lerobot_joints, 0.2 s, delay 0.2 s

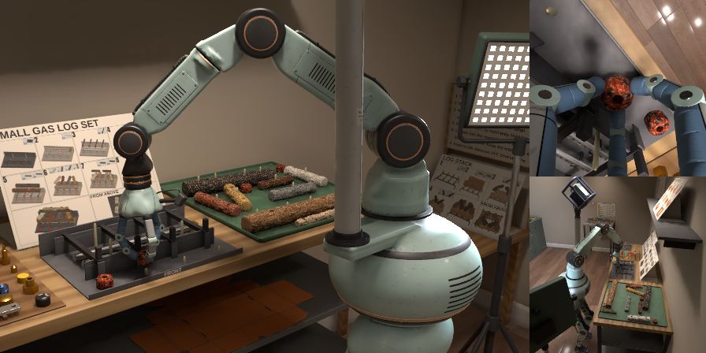R joints -55 47 88 3 48 -57, 287 465 55, -13 -1 -99, -35 94 3, 29, tips 0 -23 146, 19 11 146, -20 11 146. Torso joints 317. Base. Camera -848 1095 636, 73 -62 -30, -64 -77 3
{"j1.pos": -55.0, "j2.pos": 46.6, "j3.pos": 87.9, "j4.pos": 2.8, "j5.pos": 47.8, "j6.pos": -57.4, "grip.pos": 21, "thumb_x.pos": 0.0, "thumb_y.pos": -22.8, "thumb_z.pos": 145.7, "index_x.pos": 19.5, "index_y.pos": 11.0, "index_z.pos": 145.8, "middle_x.pos": -19.9, "middle_y.pos": 10.9, "middle_z.pos": 146.0, "t1.pos": 316.8, "forward.pos": 0.0, "left.pos": 0.0, "turn_left.pos": 0.0}

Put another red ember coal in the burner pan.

{"j1.pos": -55.1, "j2.pos": 48.3, "j3.pos": 87.3, "j4.pos": 2.5, "j5.pos": 47.1, "j6.pos": -56.5, "grip.pos": 10, "thumb_x.pos": 0.0, "thumb_y.pos": -15.9, "thumb_z.pos": 143.2, "index_x.pos": 10.2, "index_y.pos": 5.6, "index_z.pos": 141.8, "middle_x.pos": -10.3, "middle_y.pos": 6.2, "middle_z.pos": 141.6, "t1.pos": 316.7, "forward.pos": 0.0, "left.pos": 0.0, "turn_left.pos": 0.0}
